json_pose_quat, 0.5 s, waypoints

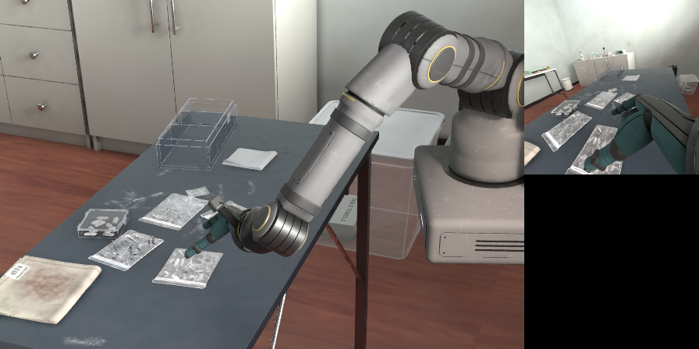R 533 168 68, 81 -15 -57, -18 -98 0, 53, tips 13 -5 104, 13 83 105, 5 37 62. Base. Camera 312 1308 754, 9 -89 -45, -100 -9 -3
{"arm": {"position": [0.533, 0.168, 0.068], "rotation": [0.042, 0.884, -0.078, 0.460], "gripper": 0.053, "thumb": [0.013, -0.005, 0.104], "index": [0.013, 0.083, 0.105], "middle": [0.005, 0.037, 0.062]}, "base": [0.000, 0.000, 0.000]}

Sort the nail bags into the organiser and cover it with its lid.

{"arm": {"position": [0.556, 0.162, 0.012], "rotation": [0.030, 0.886, -0.062, 0.459], "gripper": 0.038, "thumb": [0.013, 0.005, 0.105], "index": [0.013, 0.073, 0.105], "middle": [0.005, 0.036, 0.063]}}
